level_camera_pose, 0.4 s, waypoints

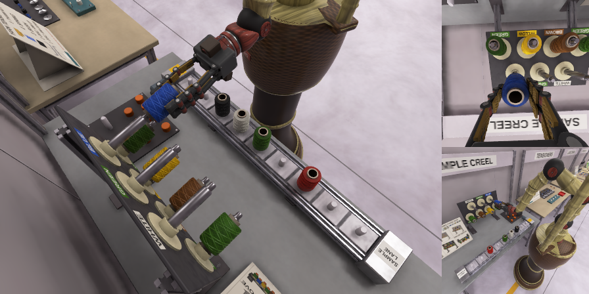R -132 438 385, -73 21 -65, 66 0 -75, 54. Base. Camera 820, -2 86 50, 100 2 0
R467609346427521435566500425054 B500500500

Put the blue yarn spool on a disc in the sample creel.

R458612338427521435567500425041
